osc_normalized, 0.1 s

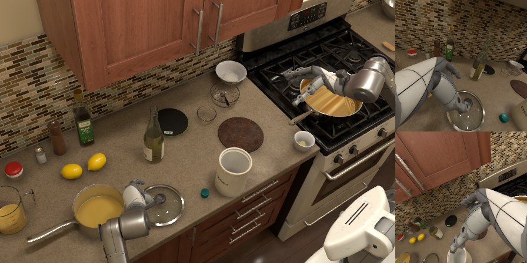R 581 -300 501, 41 67 -61, 83 -55 -5, 104, tips 9 -10 133, 25 112 135, 7 113 135, -11 113 131. L 654 178 189, 17 -70 -70, -98 -20 -3, 47, tips 12 -8 134, 17 -95 136, 7 -47 80, -11 -44 71. Camera -25 577 1457, 49 -41 -77, -56 -82 8

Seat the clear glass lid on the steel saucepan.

[0.000, 0.000, 0.000, 0.000, 0.000, 0.000, -1.00, 0.000, 0.000, 0.000, 0.000, 0.000, 0.000, 0.000, 0.000, 0.000, 0.000, 0.000, 0.000, 0.033, -0.051, -0.128, -0.006, 0.013, 0.005, 0.09, 0.000, 0.000, 0.000, 0.000, 0.000, 0.000, 0.000, 0.000, 0.000, 0.000, 0.000, 0.000]
